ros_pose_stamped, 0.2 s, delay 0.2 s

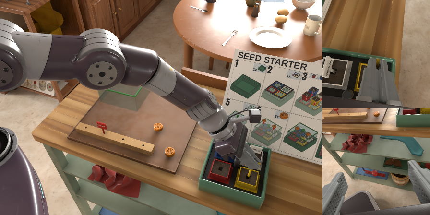R 290 -218 1024, 33 80 -50, 92 -40 -4, 94. L 646 12 978, 48 -49 -73, -71 -70 0, 4. Base. Camera 284 -286 1609, 25 66 -71, 92 -39 -4
right_pose: {position: {x: 0.2902, y: -0.2176, z: 1.0237}, orientation: {x: -0.730, y: -0.467, z: -0.408, w: 0.287}}
right_gripper: {position: 0.0940}
left_pose: {position: {x: 0.6461, y: 0.0118, z: 0.9781}, orientation: {x: 0.858, y: -0.358, z: 0.339, w: 0.143}}
left_gripper: {position: 0.0042}
base: {forward: 0.0000, left: 0.0000, turn_left: 0.000}

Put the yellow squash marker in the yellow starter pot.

right_pose: {position: {x: 0.2897, y: -0.2172, z: 1.0239}, orientation: {x: -0.730, y: -0.467, z: -0.408, w: 0.287}}
left_pose: {position: {x: 0.6458, y: 0.0129, z: 0.9492}, orientation: {x: 0.857, y: -0.359, z: 0.342, w: 0.142}}
left_gripper: {position: 0.0004}
base: {forward: 0.0001, left: 0.0000, turn_left: 0.000}
